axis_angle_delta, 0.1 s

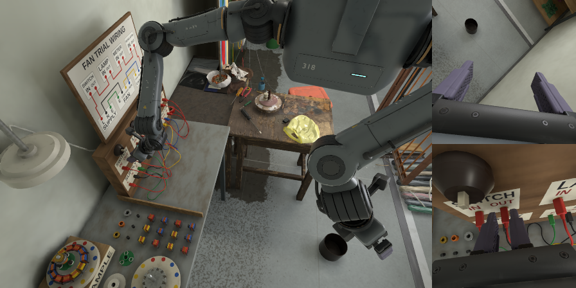R 340 -673 226, 12 -70 -71, -99 -17 0, 21. L 457 153 466, -22 48 -85, 67 71 22, 94. Camera 771 -65 1040, -59 -28 -76, -39 92 -4

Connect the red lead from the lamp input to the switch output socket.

right position: -0.6 3.0 1.9; rotation: -0.48 0.58 -0.66 0.1
left position: 0.0 0.0 0.0; rotation: 0.07 -0.02 1.00 0.1
